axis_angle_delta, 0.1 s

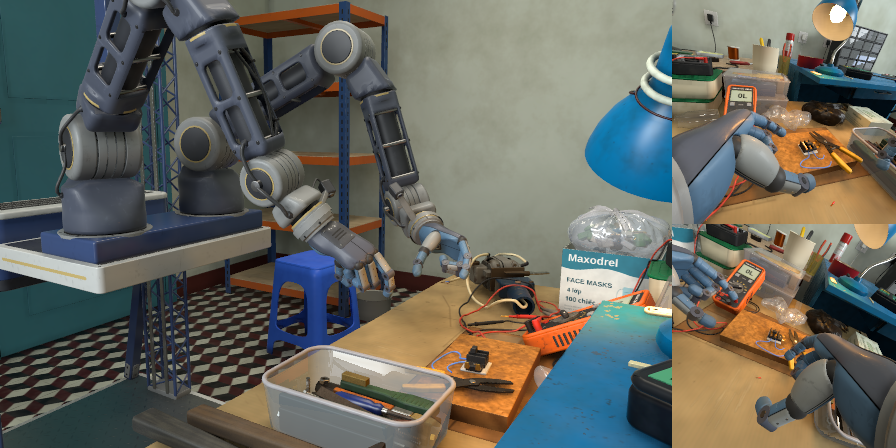R 706 -57 697, 7 42 -90, 98 -18 0, 40, tips 13 3 98, 13 75 99, 6 36 62, -8 34 55. L 773 61 706, 14 -84 -52, -99 -13 -5, 41, tips 13 -3 104, 13 -76 105, 5 -36 62, -8 -34 56. Camera 1092 -758 931, -53 83 -17, 85 53 0

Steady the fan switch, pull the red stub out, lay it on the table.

right position: -0.2 -0.1 0.3; rotation: 0.21 0.70 0.69 0.1; thumb: -0.1 0.0 0.0; index: 0.0 0.0 0.0; middle: 0.0 0.0 0.0; ring: 0.0 0.0 -0.1
left position: -0.3 0.4 0.2; rotation: 0.00 0.33 -0.94 0.1; gripper: 4.1; thumb: 0.0 0.1 0.0; index: 0.0 0.0 0.0; middle: 0.0 0.0 0.0; ring: 0.0 0.0 -0.1
